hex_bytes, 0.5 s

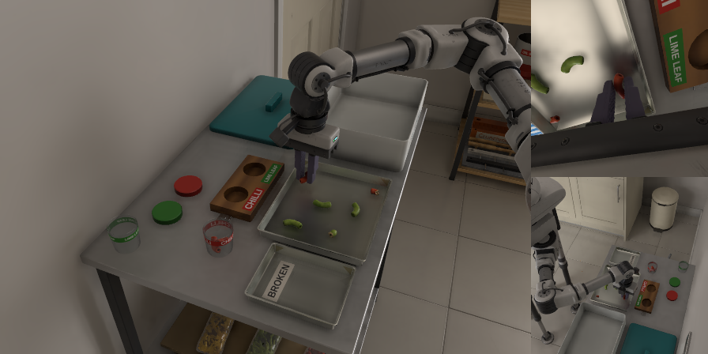R 78 581 745, 0 100 0, -86 0 51, 14. Base. Camera 616, -1 62 79, 100 1 0

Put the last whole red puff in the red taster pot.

D3894C5D67FF7FF6FDE1B800800800
